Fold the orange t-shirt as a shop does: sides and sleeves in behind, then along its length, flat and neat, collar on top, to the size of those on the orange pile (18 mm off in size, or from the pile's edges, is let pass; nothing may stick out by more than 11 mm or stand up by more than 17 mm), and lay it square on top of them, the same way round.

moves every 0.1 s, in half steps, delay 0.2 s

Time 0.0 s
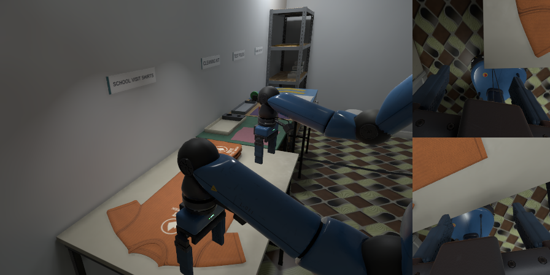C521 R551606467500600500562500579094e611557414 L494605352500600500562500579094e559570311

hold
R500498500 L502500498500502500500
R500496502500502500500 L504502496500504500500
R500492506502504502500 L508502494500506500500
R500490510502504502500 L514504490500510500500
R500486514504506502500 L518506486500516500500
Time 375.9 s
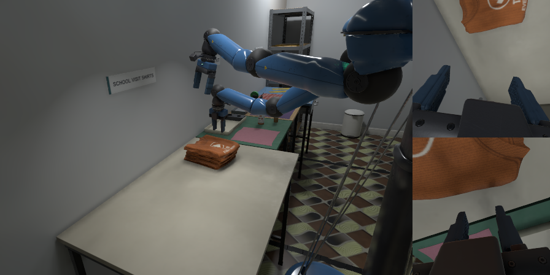C521 R511622589501599515417493555044e576575536 L490555540476597499553512416093e544519475

R494494482498498504500
R494494476496498506500
R492494470494500506500
R490494466494500508500
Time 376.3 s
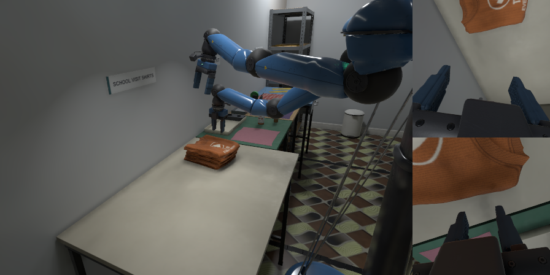C521 R510621585498599512417491555044e577577535 L490555540476597499553512416093e544519475

R490492462494500508500
R490492458492498508500
R488492454492498510500
R488492452490498510500
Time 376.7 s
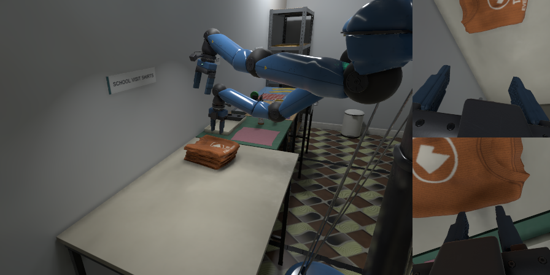C521 R508620578493599508417490555044e578580532 L490555540476597499553512416093e544519475

R490492448488498510500
R490490446486498512500
R490494446486498512500
R490496446486498510500
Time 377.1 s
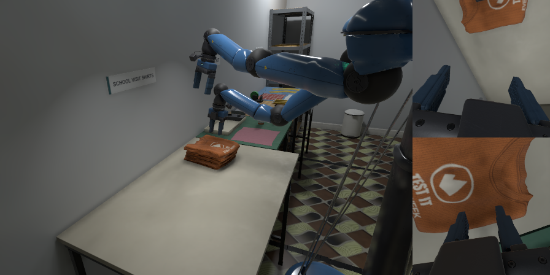C521 R505618566484599499417487555044e580585528 L490555540476597499553512416093e544519475

R492498444486498508500
R492500446486498508500
R492504446488498506500
R494506450490498502500
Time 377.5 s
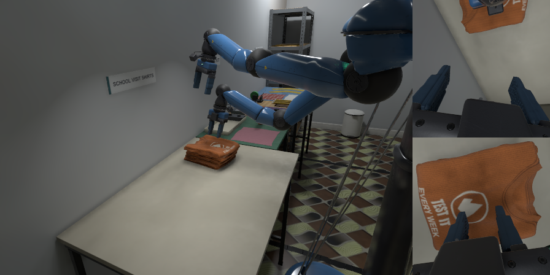C521 R503618554477597488418487555044e583589525 L490555540476597499553512416093e544519475

R496510454
R496514458496500498500
R496514462498500496500
R496514468502500496500
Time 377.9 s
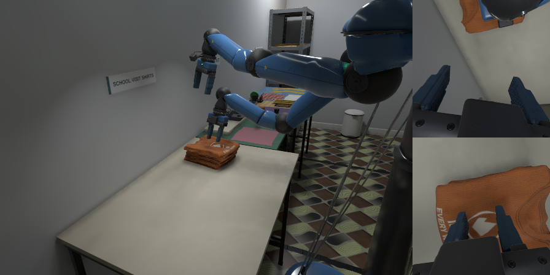C521 R502620543477596483417490555044e584591521 L490555540476597499553512416093e544519475

R496516472502500496500
R498514476502500494500
R498512480
R498508488502502498500
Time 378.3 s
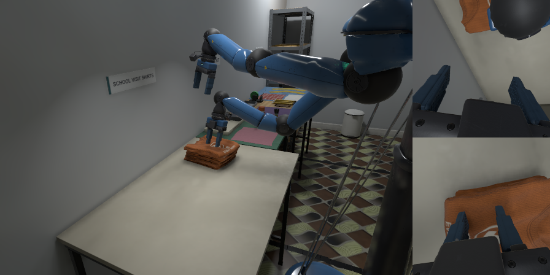C521 R501623538480597484417491555044e583592518 L490555540476597499553512416093e544519475

R500504492502502498500
R500502496500500498500
hold
hold
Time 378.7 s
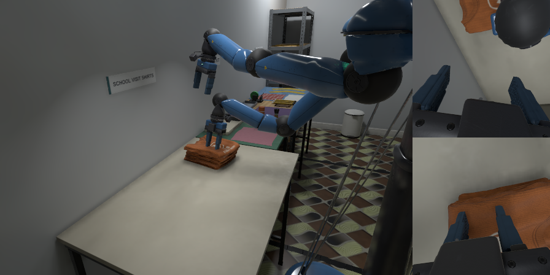C521 R501625535482597485417493555044e583592516 L490555540476597499553512416093e544519475

hold
hold
R502502498
R502504498502500500500
R500508500502500498500
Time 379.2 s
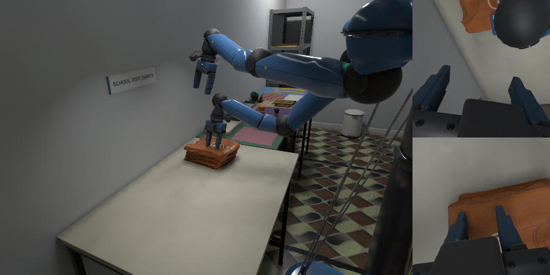C521 R501625535482597485417493555044e583592516 L490555540476597499553512416093e544519475

R500510500502500498500
R500510500502500498500
R500512500502500498500
R500510500504500498500
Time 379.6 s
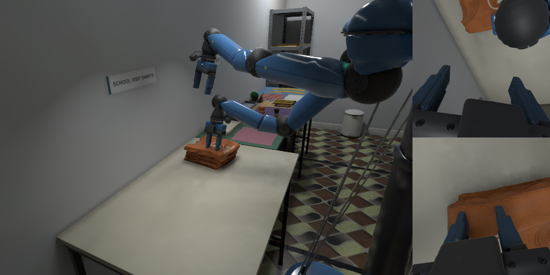C521 R501627535483598487417493555044e583592516 L490555540476597499553512416093e544519475

R500510498
R500510498502500498500
R500510500502500496500
R500510500
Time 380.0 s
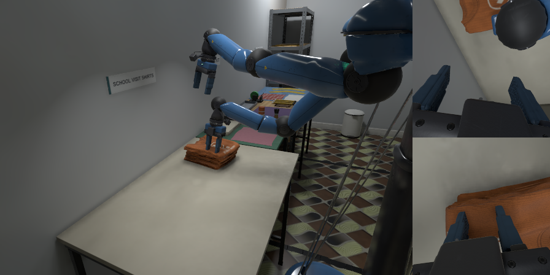C521 R501629535485598489417493555044e583592515 L490555540476597499553512416093e544519475

R500512500502500498500
R500512500
R500510498502500498500
R502512498504500498500
